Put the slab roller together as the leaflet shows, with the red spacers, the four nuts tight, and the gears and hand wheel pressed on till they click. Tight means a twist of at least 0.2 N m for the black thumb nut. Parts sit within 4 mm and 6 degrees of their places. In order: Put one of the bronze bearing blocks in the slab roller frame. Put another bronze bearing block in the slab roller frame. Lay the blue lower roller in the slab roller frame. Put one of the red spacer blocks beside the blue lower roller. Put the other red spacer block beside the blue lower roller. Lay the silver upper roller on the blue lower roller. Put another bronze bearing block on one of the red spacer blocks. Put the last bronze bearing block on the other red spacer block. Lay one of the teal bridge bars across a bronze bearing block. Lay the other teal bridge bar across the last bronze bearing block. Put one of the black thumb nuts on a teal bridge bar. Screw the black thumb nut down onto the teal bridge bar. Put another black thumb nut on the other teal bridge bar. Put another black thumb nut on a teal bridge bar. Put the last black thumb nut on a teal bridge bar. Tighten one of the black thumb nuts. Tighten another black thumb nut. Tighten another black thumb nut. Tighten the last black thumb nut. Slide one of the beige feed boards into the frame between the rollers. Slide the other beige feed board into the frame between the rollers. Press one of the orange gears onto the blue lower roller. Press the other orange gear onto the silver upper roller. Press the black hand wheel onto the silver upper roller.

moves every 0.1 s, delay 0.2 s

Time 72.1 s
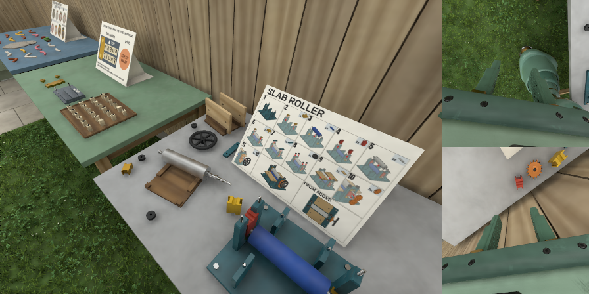C543 R637573344500600500460500592049e626527274 L390570279499600500596501527050e362539217 E494543

hold
hold
hold
R503509499
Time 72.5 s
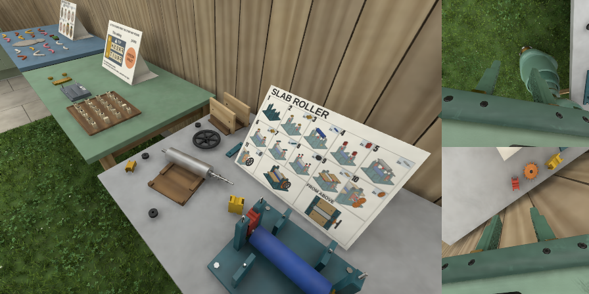C543 R638572344500600500460500592049e627527273 L390570279499600500596501527050e363539217 E494543

R506520498
R505531499
R502538500
R500542500
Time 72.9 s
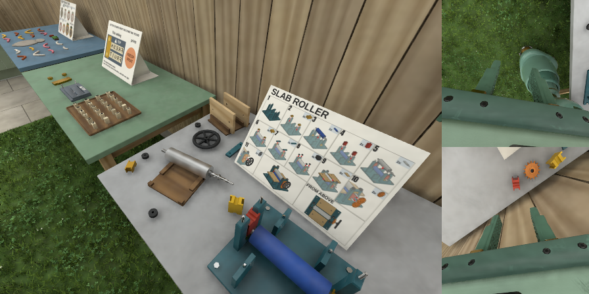C543 R639576344500600500460500592049e627529273 L390570279499600499596501527050e363539218 E494543

R500542499
R500542499
R500542500
R500540500
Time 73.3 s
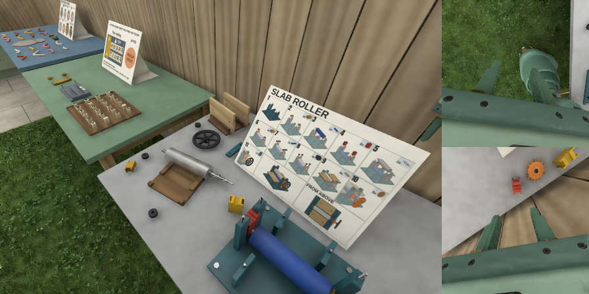C543 R639596344500600500460500592049e629537273 L390570279499600499596501527050e363539217 E494543

R500537500
R500528500
R500518500
R500508500
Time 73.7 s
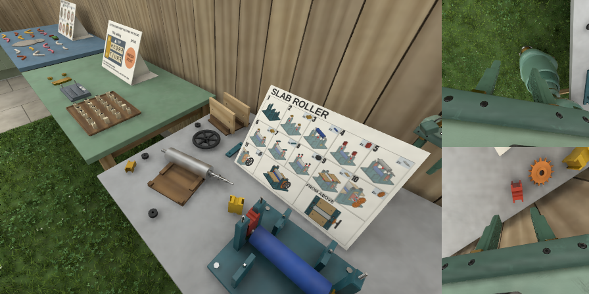C543 R639611344500600499460500592049e628541274 L390570279499600499596501527050e363539217 E494543

hold
hold
hold
hold
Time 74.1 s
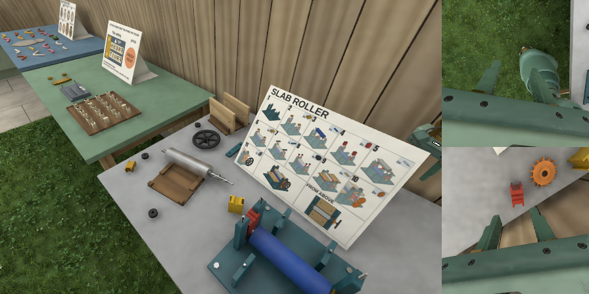C543 R639615344500600500460500592049e627543275 L390570279499600499596501527050e363539217 E494543

hold
hold
R500499500
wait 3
R496509500500500500503
R492518500
R492522500
R494522500
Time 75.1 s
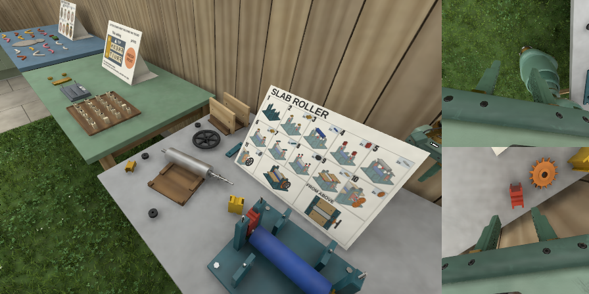C543 R638618344500600500460500592052e627544275 L390570279499600500596501527050e363539218 E494543

R496523500500500499500
R497523500
R498522500
R499519499
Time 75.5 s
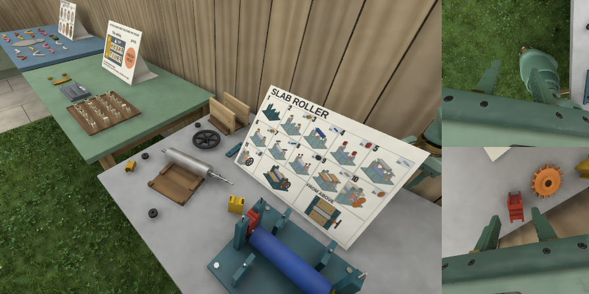C543 R635629344501600499460501592052e625549277 L390570279499600500596501527050e363539218 E494543

R500511499
R500504500
hold
hold
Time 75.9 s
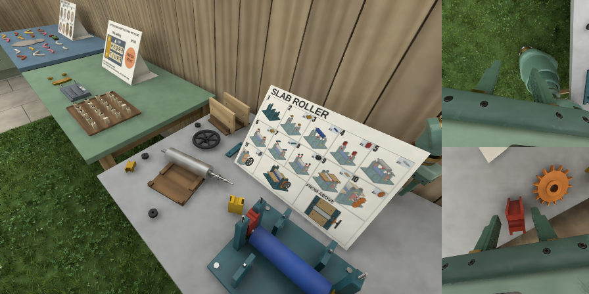C543 R635634344501600499460501592052e624551278 L390570279499600499596501527050e363539217 E494543

R500499500500500500466
hold
hold
hold
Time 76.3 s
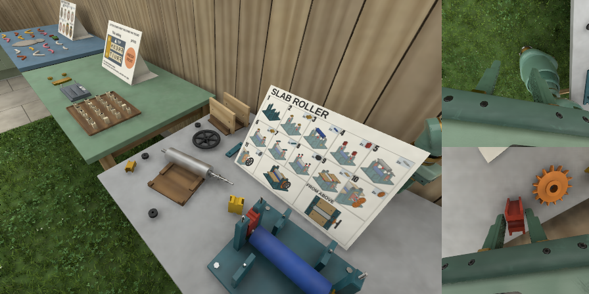C543 R635634344501600500460501592025e624551278 L390570279499600499596501527050e363539217 E494543

hold
R500499499500500500493
R500497499
R500486500
R500472500
R500458499
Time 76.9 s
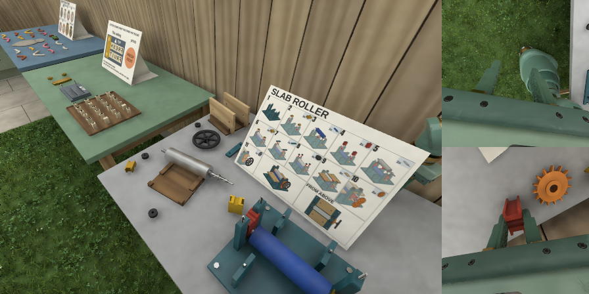C543 R635632344501600500460501592025e625550278 L390570279499600499596501527050e363539217 E494543

R500450498
R500447499
R500447499
R500446499
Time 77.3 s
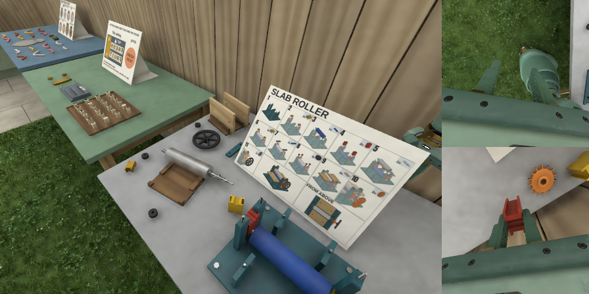C543 R635616344501600500460500592025e627544274 L390570279499600499596501527050e363539218 E494543

R499446499
R500446499
R500447499
R500446500e494477503
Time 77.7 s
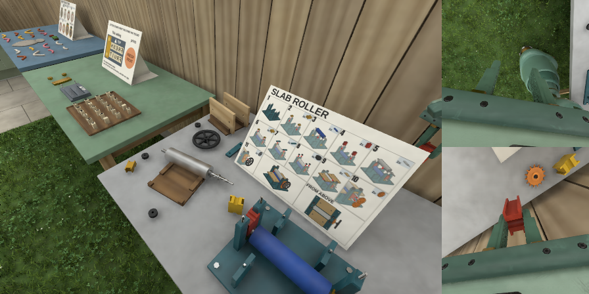C543 R635593344501600500460500592025e629537272 L390570279499600499596501527050e363539218 E494543

R499446500e492473505
R496446499e491473507
R489450498499505500500e491477504
R468462495500520501500e497485501
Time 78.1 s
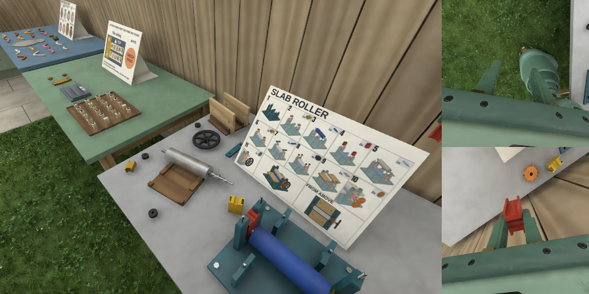C543 R635568344501600500460500592025e627525273 L390570279499600499596501527050e363539218 E494543

R446477492500536501500e501495497
R436490490500547500500
R435496491499552501500
R436499491500554502500
